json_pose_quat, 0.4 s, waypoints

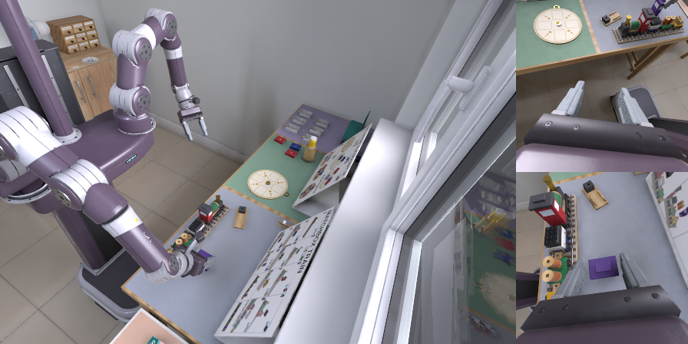R 502 -2 65, -1 69 -73, 100 1 0, 63. L 154 411 154, 62 -29 -73, -43 -90 -1, 62. Base. Camera 826 -364 891, -31 67 -68, 86 49 9
{"right": {"position": [0.502, -0.002, 0.065], "rotation": [0.262, -0.653, -0.662, -0.260], "gripper": 0.063}, "left": {"position": [0.154, 0.411, 0.154], "rotation": [0.079, 0.907, -0.206, 0.358], "gripper": 0.062}, "base": [0.000, 0.000, 0.000]}

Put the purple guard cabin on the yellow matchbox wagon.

{"right": {"position": [0.503, -0.003, 0.059], "rotation": [0.262, -0.652, -0.662, -0.259], "gripper": 0.060}, "left": {"position": [0.154, 0.410, 0.154]}}
